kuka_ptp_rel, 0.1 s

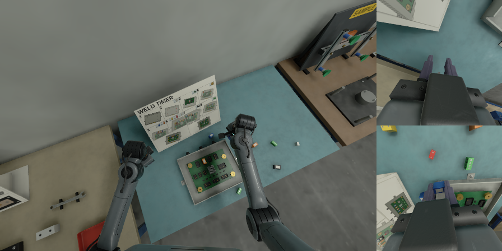R joints 6 3 -11 93 24 -99 43, 459 -224 928, 0 0 -100, -84 -54 0, 27. L joints -16 5 -10 116 8 -100 -44, 330 209 937, 0 0 -100, -73 -68 0, 32. Torso joints 607. Base. Camera 216 2 1714, 36 1 -93, 3 -100 0

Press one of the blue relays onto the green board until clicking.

R: PTP_REL {A1 -1.70, A2 0.76, A3 -2.82, A4 2.14, A5 1.25, A6 -0.37, A7 2.89}
R: GRIP(15.9)
L: PTP_REL {A1 0.10, A2 -0.01, A3 0.02, A4 -0.05, A5 -0.01, A6 -0.02, A7 -0.02}
